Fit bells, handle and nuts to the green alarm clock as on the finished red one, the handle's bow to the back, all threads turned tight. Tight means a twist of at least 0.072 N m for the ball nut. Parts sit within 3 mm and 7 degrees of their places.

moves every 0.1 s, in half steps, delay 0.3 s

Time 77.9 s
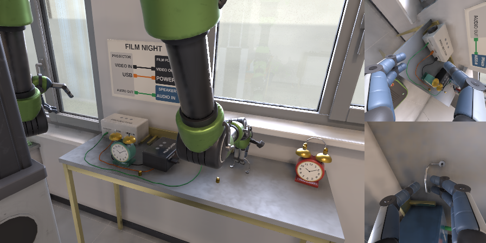C523 R568633471519594528447534422019t500482645i512517647m488517647e513562366 L369585501544576547574439529076t500547645i512454647m488454647e389568407

Rt500505500i500495500m500495500
Rt500505500i500495500m500495500
Rt500505500i500495500m500495500
Rt500505500i500494500m500494500
Rt500502499i500498499m500498499
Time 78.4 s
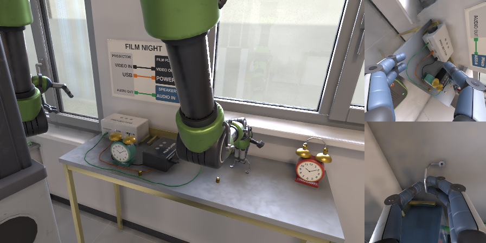C523 R568633471519594528447534422004t500489645i512510647m488510647e513562366 L369585501544576547574439529076t500547645i512454647m488454647e389568407

Rt500504497i500497498m500497498
hold
Rt500507498i500495498m500495498
R500496497
R500484497
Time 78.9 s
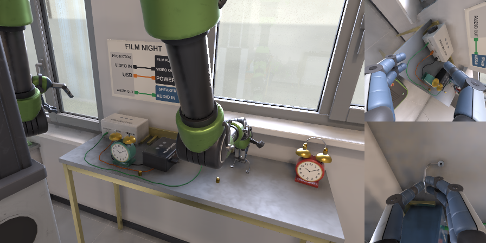C523 R568633471518594528447534422000t500491645i512508647m488508647e513562366 L369585501544576547574439529076t500547645i512454647m488454647e389568407

R500472497
R500460497
R500458497
R500468497
hold
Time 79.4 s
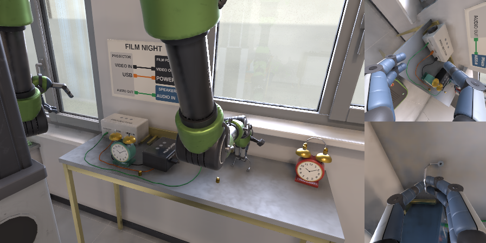C523 R568630471519594528447534422000t500492646i512508647m488508647e513562366 L369585501544576547574439529076t500547645i512454647m488454647e389568407

hold
hold
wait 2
R487478496
R473456490
R452426485499498499500
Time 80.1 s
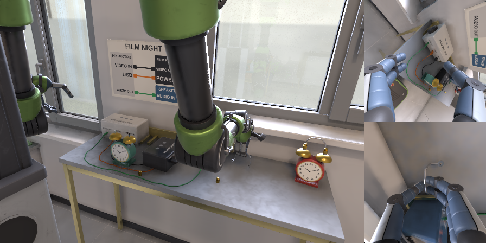C523 R568625471518594528447534422000t500492646i512508647m488508647e512563364 L369585502544576547574439529076t500547645i512454647m488454647e389568407

R437410481499496499500
R421398482499494499500
R414398483
R407402485499494501500
R401406487499494501500 L501498499
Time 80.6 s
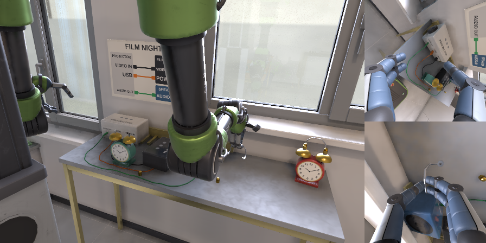C523 R560613468519594528449534421000t500492646i512508647m488508647e508565360 L369585501544576547574439529076t500547645i512454647m488454647e389568407

R395414487497494500500
R390418490497494500500
R386424491
R383430494499494501500
R378436496
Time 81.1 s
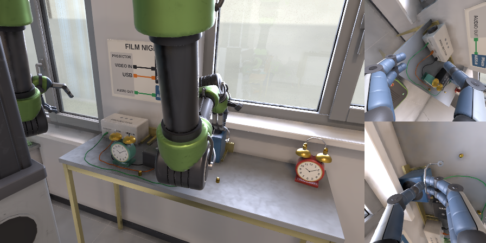C523 R539593466518594528452534419000t500492646i512508647m488508647e502567354 L369585502544576547574439529076t500547645i512454647m488454647e389568407

R376442498497494500500
R373448501
R371454503497494500500
R370460504
R370466507499494501500
